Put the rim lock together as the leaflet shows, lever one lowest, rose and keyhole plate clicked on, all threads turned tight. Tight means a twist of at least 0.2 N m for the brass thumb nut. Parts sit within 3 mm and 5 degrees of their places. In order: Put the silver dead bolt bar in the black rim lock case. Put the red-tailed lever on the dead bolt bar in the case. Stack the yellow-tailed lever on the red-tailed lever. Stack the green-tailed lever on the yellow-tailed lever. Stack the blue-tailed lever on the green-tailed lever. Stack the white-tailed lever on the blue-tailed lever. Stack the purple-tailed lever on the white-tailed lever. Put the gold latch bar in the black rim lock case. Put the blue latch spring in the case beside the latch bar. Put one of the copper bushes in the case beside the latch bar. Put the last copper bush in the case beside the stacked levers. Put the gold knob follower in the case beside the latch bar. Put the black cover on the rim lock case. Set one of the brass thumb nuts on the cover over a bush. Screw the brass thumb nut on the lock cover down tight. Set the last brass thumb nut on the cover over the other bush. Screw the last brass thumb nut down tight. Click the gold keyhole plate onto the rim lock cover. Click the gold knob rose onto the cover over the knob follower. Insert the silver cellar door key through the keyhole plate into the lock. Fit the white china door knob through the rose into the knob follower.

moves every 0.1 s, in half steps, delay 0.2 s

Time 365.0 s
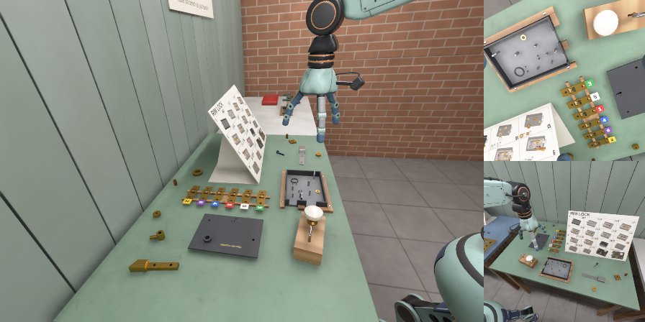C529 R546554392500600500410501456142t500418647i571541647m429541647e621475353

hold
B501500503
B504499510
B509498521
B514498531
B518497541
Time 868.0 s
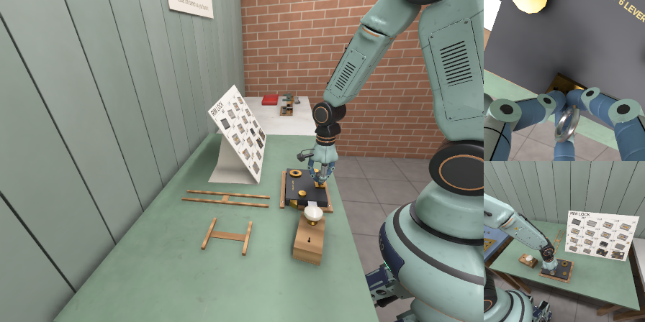C529 R564614413502600501518499598002t500493646i508506646m492505646e588477375

Rt500505498i491495496m509496496
Rt500502499i497498499m503499499
Rt500499500i501501500m499501500
R500502500t500497500i503502500m497502500
Rt500495500i504502500m496502500
Rt500482500i515508500m485508500
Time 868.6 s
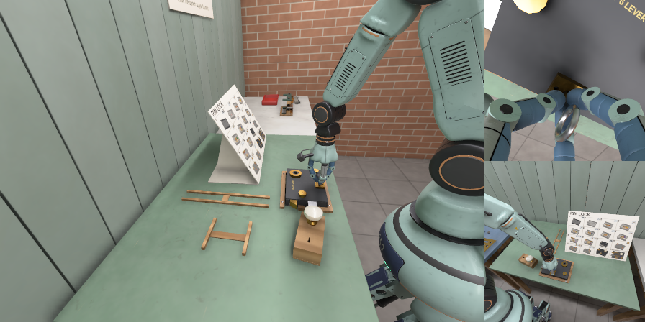C529 R564614413502600501518499598004t500492646i509506647m491505647e588477375

Ri512506500m487507500
Rt500489500
hold
Rm499501500
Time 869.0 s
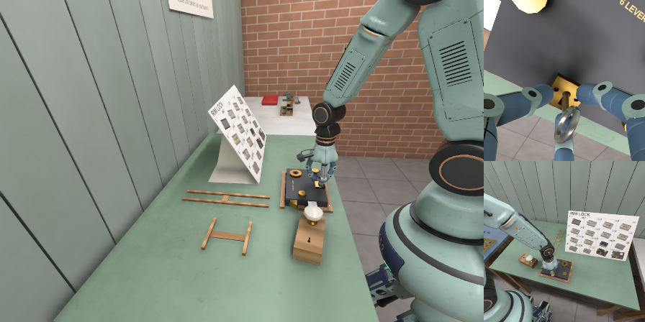C529 R564614413502600501518499598031t500477646i520512647m480511646e588477375

hold
hold
hold
R500486500
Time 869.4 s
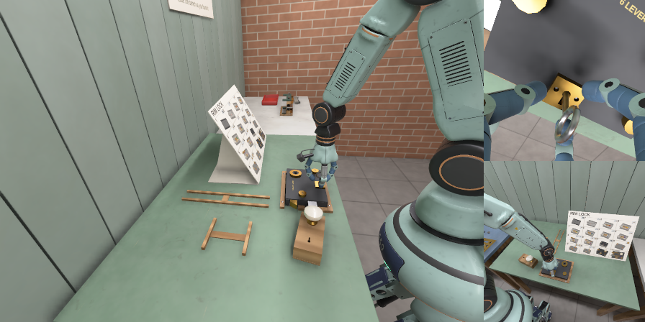C529 R564614413502600501518499598038t500473646i523513647m477513646e588477375

R500470500
R500448500
R500432498t500493500i506503500m494503500
R496426491498496500500t500487500i511507500m489507500
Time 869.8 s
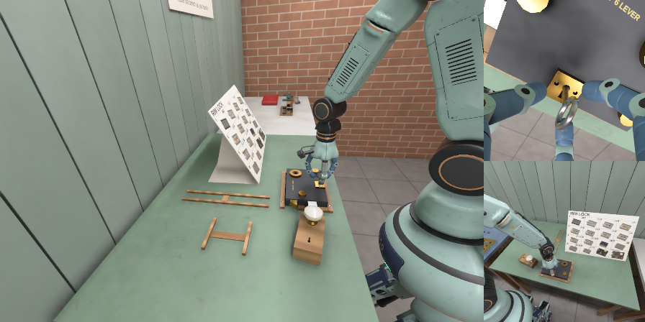C529 R564610413502600501518499598038t500473646i523513647m477513646e590476372

R490434480498492500500i510506500m490506500
R481452459500484498500
R473472440500476498500
R468486425498470500500
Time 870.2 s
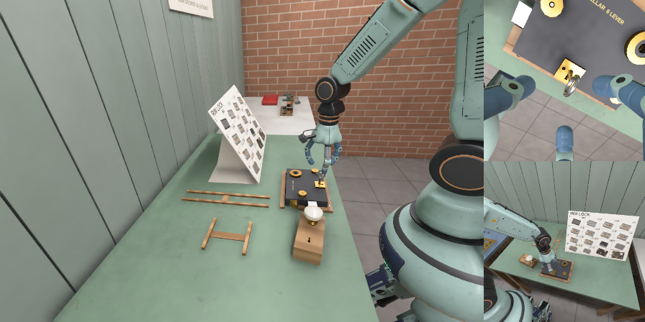C529 R562594408502600501511499599062t500461646i534519647m467520647e601471359

R465494417496466503500
R464496415496466503500
R464496413496464501500
R462494414498464500500
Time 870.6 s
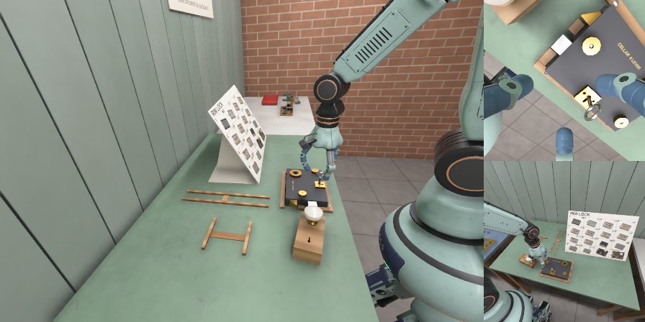C529 R556592393502600501490499600063t500460646i534520647m466520647e605470355

R463496418498466502500
R466504423496468503500
R472514432496474501500
R480532451496482501500
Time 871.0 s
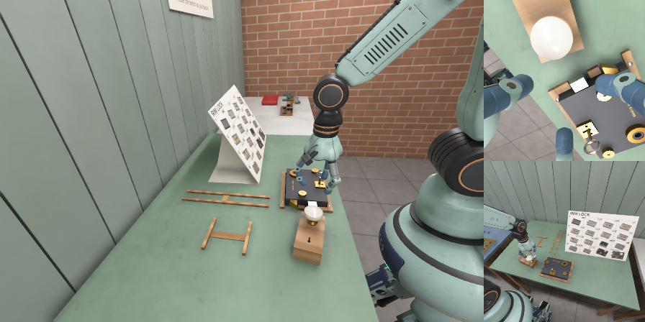C529 R548591375501600502465499594063t500460646i534520647m466520647e608470353

R486544472498488502500
R494542489
R499532496498498500500
R502518500
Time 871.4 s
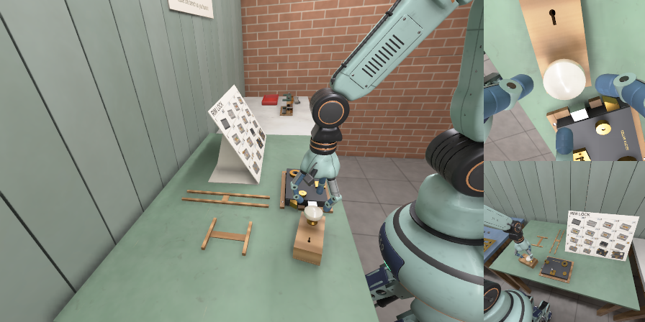C529 R544599366500600501454500589063t500460646i534520647m466520647e600471355

hold
R500500500
hold
hold
R498510500
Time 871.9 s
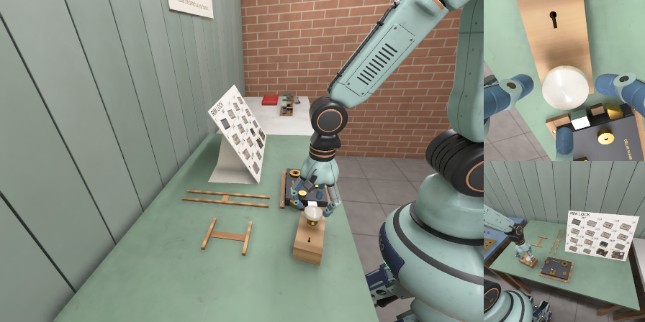C529 R544601366501600500453500588063t500460646i534520647m466520647e598471355

R498520500500500502500
R498526500
R500524500t500504500i496497500m504497500
R502524502
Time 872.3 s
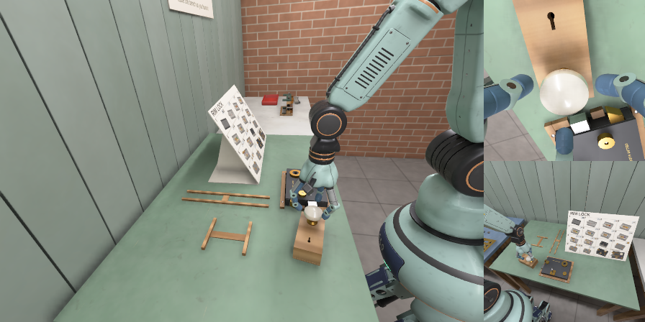C529 R544604366500600500453500589063t500460646i534520647m466520647e596472356

R500520502t500504500i496497500m504497500
R500512500t500504500i495498500m504498500
Rt500504500i495498500m504498500
Rt500504500i495498500m504498500
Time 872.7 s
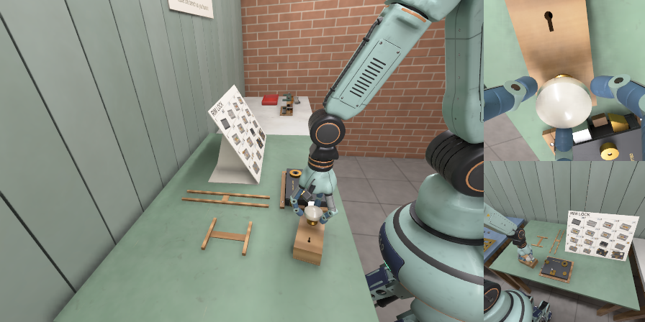C529 R544609366500600500453500589054t500465646i530517647m470517647e591473357

Rt500499500i499500500m501500500
Rt500505498i492495497m508495497
Rt500512496i484490493m516491493
Rt500517494i479488490m521488490
Rt500516495i480489491m520489492
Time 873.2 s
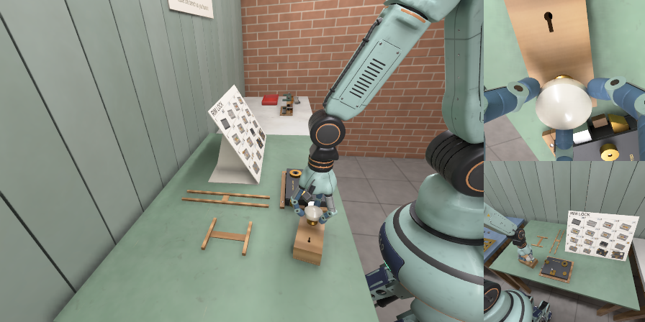C529 R544609366500600500453500588048t500467646i527516647m472516647e591473357

hold
hold
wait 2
R500488500
R500476500
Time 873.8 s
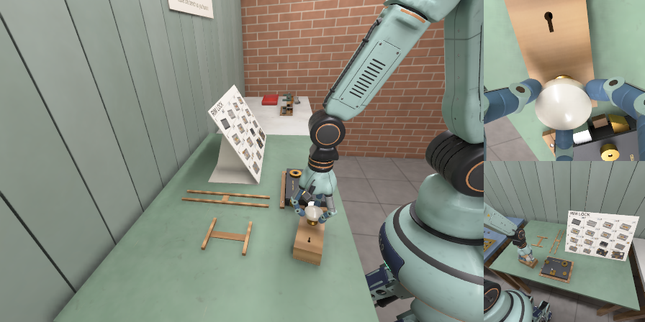C529 R544609366500600500453500588045t500469646i526515646m473515646e591473357

R500462500
R500454500
R500456500
R500468500
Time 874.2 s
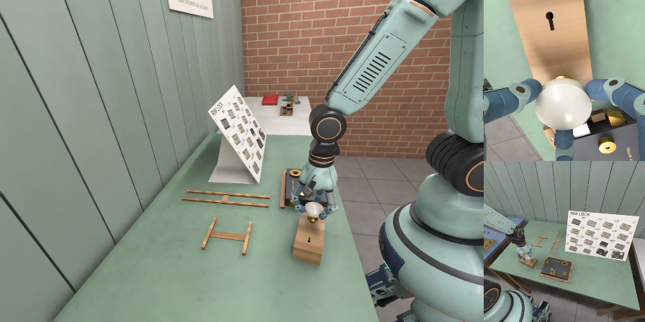C529 R544603366500600500453500588045t500469646i526515646m473515646e598471355

R500484500
R500494500
hold
hold
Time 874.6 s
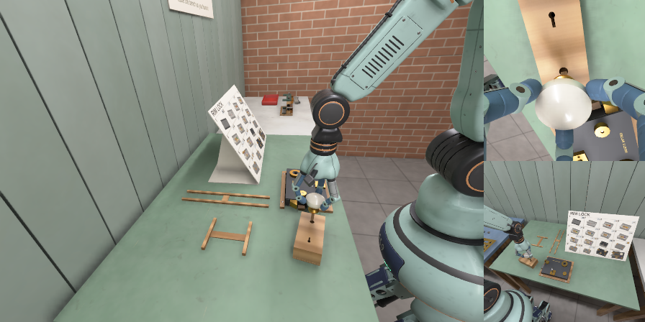C529 R544597366499600500453500589045t500469646i526515646m473515646e602471355

R500484502
R499468506500504500500
R500458520500514500500
R500458541500524500500
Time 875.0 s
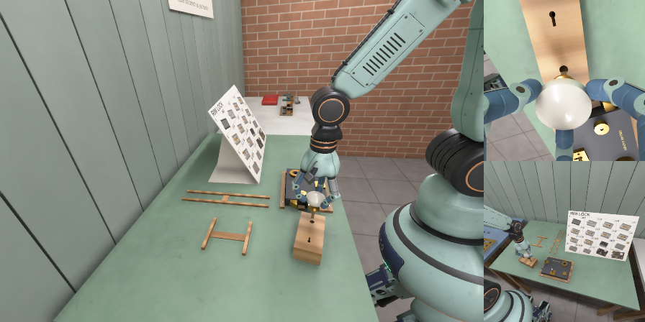C529 R544595367500600500454500589045t500469646i526515646m473515646e603470354

R502472569500540500500
R503488593500554500500
R504496611500566500500
R505498622500570500500
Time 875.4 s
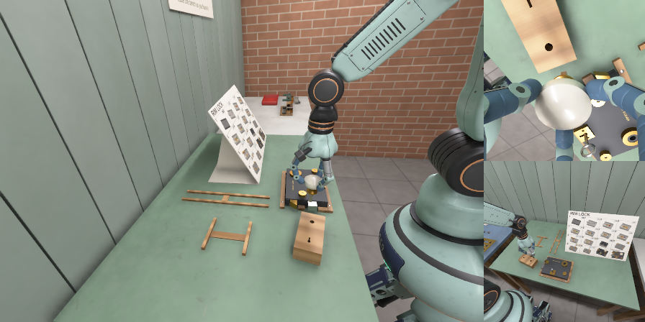C529 R545588381499600499482500598045t500469646i526515646m473515646e606470354

R503498626500574500500
R504496628502574500500
R506496627502574500500
R506498617500570500500
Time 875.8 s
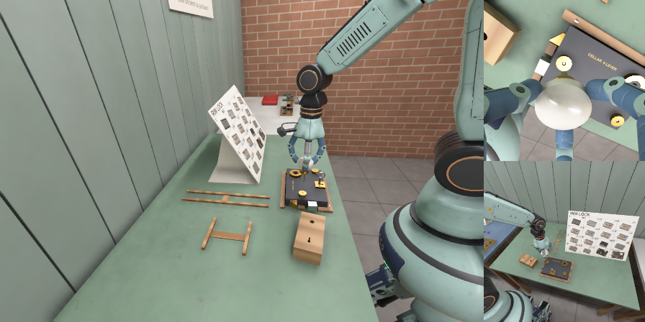C529 R545587404499600498529502596045t500469646i526515646m473515646e599471359

R505506603502560500500
R503516583502548498500i480490492
R501534555502532500500
R500548531502518500500
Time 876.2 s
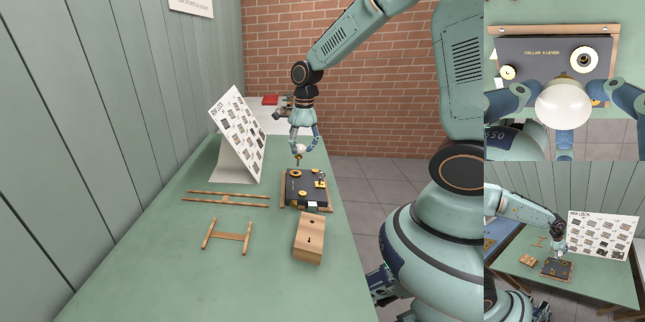C529 R547587428498600499570502572045t500469646i526515646m473515646e592475370

R500546512502508500500
R500536502
R500518498
R500504500
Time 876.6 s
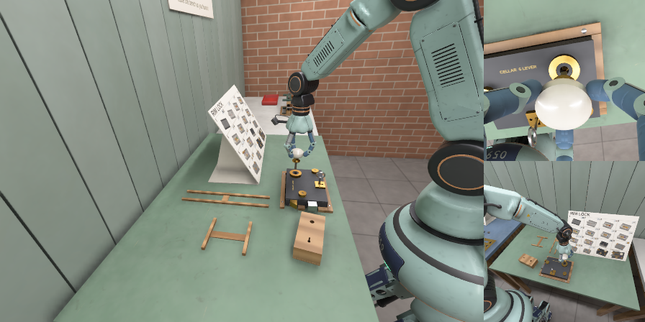C529 R547597434499600499578502562045t500469646i526516646m473516646e586479379

hold
hold
R502506498
R502512498500500498500
R500514498
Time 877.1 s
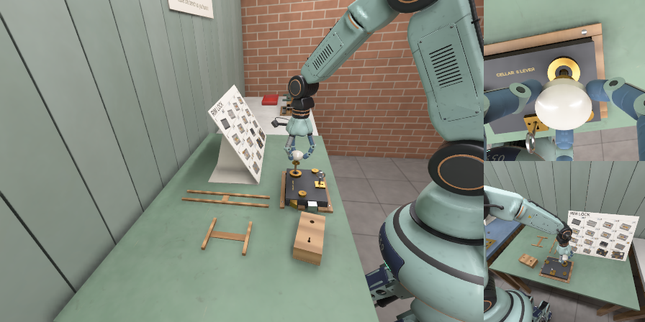C529 R547598434498600499578502563045t500469646i526516646m473516646e586480380

R500514500
R500516500
R500520500
R500524500
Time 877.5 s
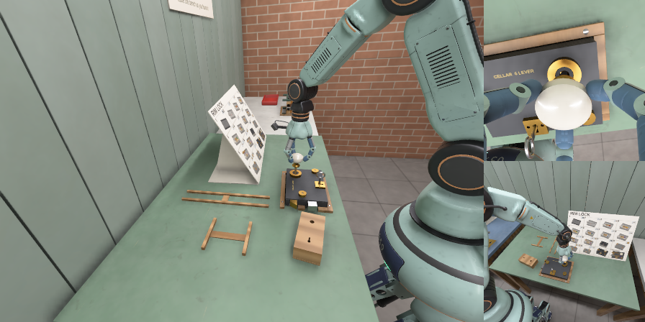C529 R547602433499600499578501563045t500469646i526516646m473516646e584481381

R500526500
R500522500
R500520500
R500512500
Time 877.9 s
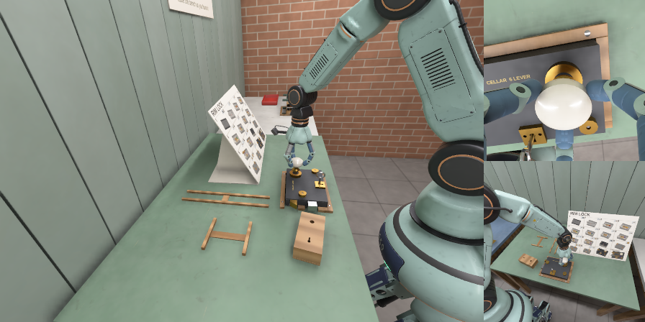C529 R547606433499600499578501563045t500469646i526516646m473516646e582482383

hold
hold
Rt500511496i485492494m515491494
Rt500504499i495497499m505497499
Rt500499500i501500500m499501500
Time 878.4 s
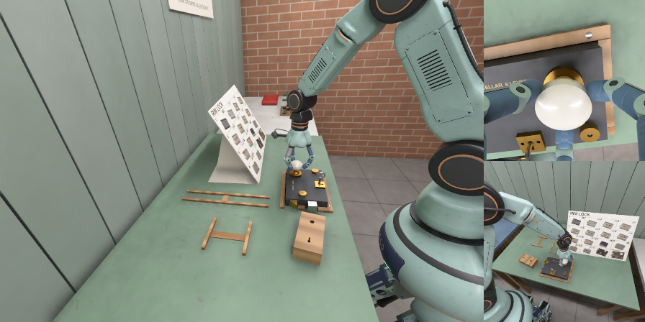C529 R547609433499600499578501563048t500468646i527516646m472516646e581484385

Rt500497500i503502500m497502500
Rt500495500i504503500m496502500
Rt500492500i507504500m493504500
Rt500495500m495503500
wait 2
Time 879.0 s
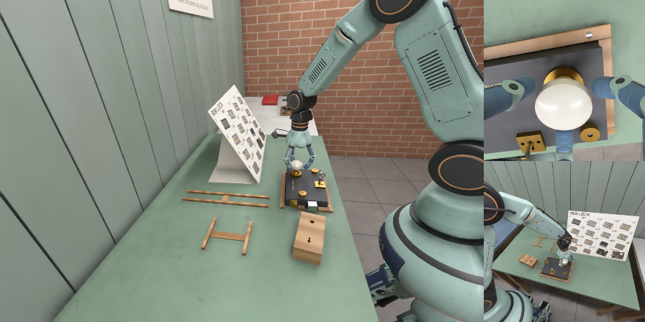C529 R547609433499600499578501563062t500460646i533520646m466519646e581484385

hold
R500488500
R500474500
R502456500
R504444499
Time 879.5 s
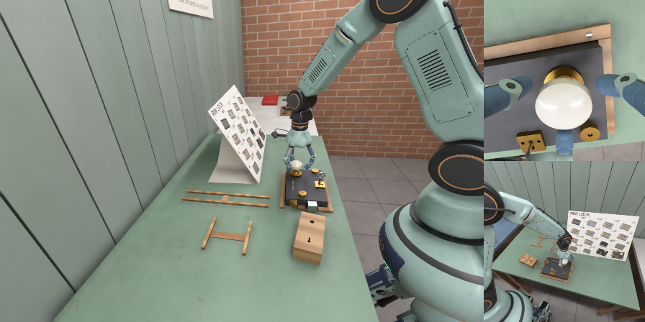C529 R547607433499600499578501563064t500460646i535520646m465520646e582482383

R504436499
R504440499
R504456499
R502472500
